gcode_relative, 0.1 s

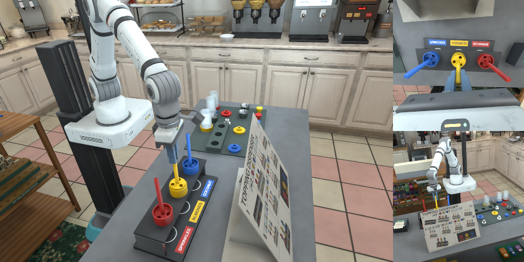R 520 -310 231, 0 1 -100, 11 -99 -1, 11. Base. Camera 799 -819 690, -31 78 -54, 94 33 -6

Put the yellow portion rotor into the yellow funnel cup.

G91 G1 X0.0 Y0.1 Z-2.4 A0.0 B0.0 C0.0 S7.0
